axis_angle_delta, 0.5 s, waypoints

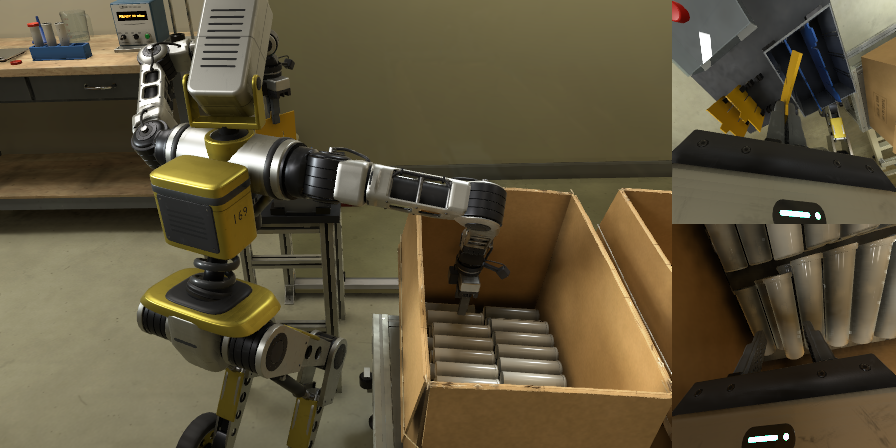R 344 -435 550, 8 11 -99, -91 -39 -12, 52. L 419 146 955, 0 0 -100, -35 -94 0, 2. Base. Camera -796 -694 1483, 75 41 -51, 46 -89 -4

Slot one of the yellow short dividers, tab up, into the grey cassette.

right position: 0.0 0.0 0.0
left position: 4.2 -4.5 -0.1; rotation: 0.00 -0.01 -1.00 38.4; gripper: 0.0
base: 0.0 0.0 0.0
